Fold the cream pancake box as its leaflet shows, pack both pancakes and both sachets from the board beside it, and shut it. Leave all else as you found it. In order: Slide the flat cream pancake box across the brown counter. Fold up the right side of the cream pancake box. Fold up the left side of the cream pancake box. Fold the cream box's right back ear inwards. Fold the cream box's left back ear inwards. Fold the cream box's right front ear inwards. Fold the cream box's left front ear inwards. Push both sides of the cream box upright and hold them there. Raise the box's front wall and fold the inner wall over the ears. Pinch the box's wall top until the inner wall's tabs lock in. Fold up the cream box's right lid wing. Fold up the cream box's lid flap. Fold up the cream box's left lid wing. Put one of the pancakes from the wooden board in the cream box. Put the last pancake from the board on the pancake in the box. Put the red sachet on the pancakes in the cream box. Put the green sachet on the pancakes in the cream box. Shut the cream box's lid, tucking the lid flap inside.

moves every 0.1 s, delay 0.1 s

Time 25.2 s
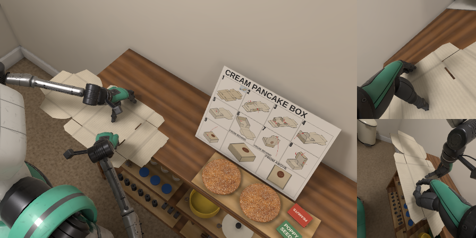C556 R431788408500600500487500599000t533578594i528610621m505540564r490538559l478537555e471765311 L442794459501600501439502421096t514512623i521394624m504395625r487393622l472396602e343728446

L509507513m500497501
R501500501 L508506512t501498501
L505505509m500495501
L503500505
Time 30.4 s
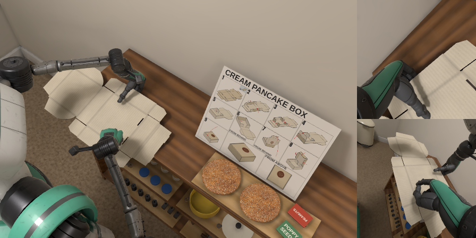C556 R437787416499600504487496599000t533578594i529610621m505540564r490538559l478537555e472763315 L451792476478595476435468432065t514528616i521448624m504446625r488443621l472402606e366724444

R532502540507500501500
R524512530506500501500
R514522517
R506525506502500500500
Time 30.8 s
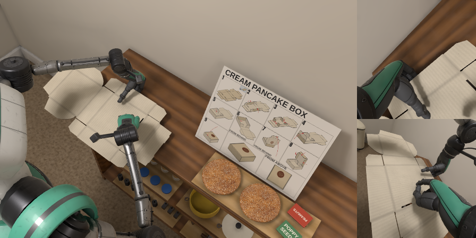C556 R449791431498599512487488598000t533578594i529610621m505540564r490538559l478537555e473762320 L451792476478595476435467432065t514528616i521448624m504446625r488443621l472402606e366724444

R501522501
R500516499 Li499501499
L501499500500500500500i499504498
Ri500497501 Li499505497
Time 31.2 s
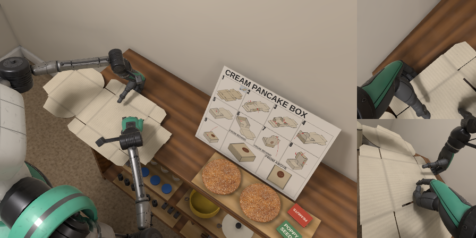C556 R449796432497599516487484598000t533578594i529613620m505540564r490538559l478537555e472763319 L451792476478595476435467431067t514528616i521445625m504446625r488443621l472402606e366724444

Li500508496
Ri500496501 Li500509496
Ri500495502 L500495501502500498500i500509497
L499491500504500496500i500507499
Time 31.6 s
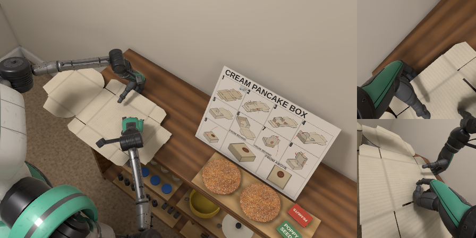C556 R450796432497598517487483598000t533578594i529613620m505540564r490538559l478537555e472763318 L451792476478595477435468431065t514528616i521450623m504446625r488443621l472402606e365724444

L496488497506500495500i500506499
Ri499494502 L494486494507500494500i500501501
Ri499493503 L493486492507500494500i499498501e473494506
L492488491506500493500i498496501e475494505
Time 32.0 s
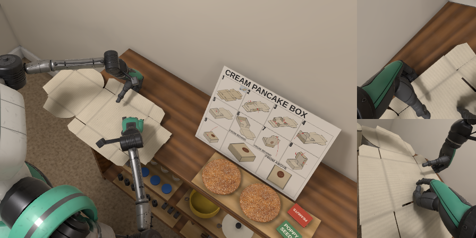C556 R449796432497598517487482598000t533578594i529612620m505540564r490538559l478537555e472763318 L449787474485598485433479429065t514528616i522450625m504446625r488443621l472402606e356722447

L491490489506500493500i498493501
Ri499492503 L490491488507500494500i498494500
Ri498492503 L490494487505500495500i500498499m501501498
L491496486503500496500i501502499m502505496r499503500
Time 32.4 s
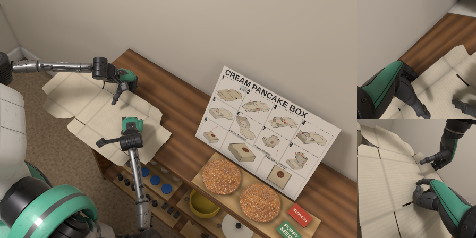C556 R449796432497598517487483598000t533578594i530612621m505540564r490538559l478537555e472763318 L445783470495600496432493427072t514528616i519440626m503442627r488442622l472402606e346721448

Ri497492503 L491499486i501502499m502508495r499504499
Ri497492503 L491501487m501512494r499505499
L491503487500500501500i500501499m500513494r500501500
L491505488m499512495r501498500
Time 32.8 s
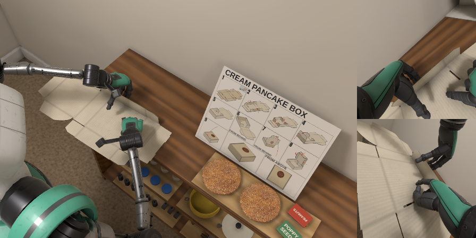C556 R449796432497599516486483598000t533578594i530610621m505540564r490538559l478537555e471763319 L442783464498600498431497427069t514528616i520441625m506445625r487447621l472402606e340722448

Ri496493502 L491508488i500499500
L492511489m499506498
L492514491m499501501
R502506498 L493516492m498496503
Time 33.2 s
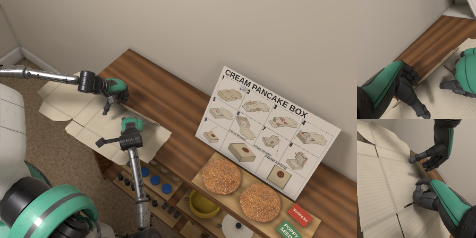C556 R449796432497599516486484598000t533578594i530610621m505540564r490538559l478537555e471763319 L439786460498600498431497427067t514528616i520440625m504452623r488444621l472402606e338724447

L494514495m499489505
Ri496493503 L495514497m501485507
L496514498m501484507
Ri496492503 Lm503486505
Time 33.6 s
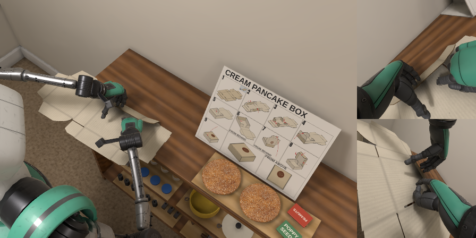C556 R449796432497599516486484598000t533578594i529610621m505540564r490538559l478537555e471763319 L437787458499600499431498427072t514528616i520440625m504441627r488444621l472402606e337724447

Lm503497502
L499509499m502503500
Ri496493502 L502501504m501504499e504496502
L507491510m501502499e507492504
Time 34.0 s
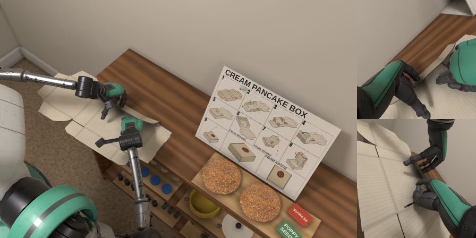C556 R449796432497599516486484598000t533578594i529610621m505540564r490538559l478537555e472763319 L437788458499600498432498427076t514528616i520439625m507434630r488444621l472402606e337724447

L512486516m501501500
R503506499497500499500 L515488519
R506506501497495499500 L516494521499500501500
R510506504497489499500 L516499522497500503500i500501499
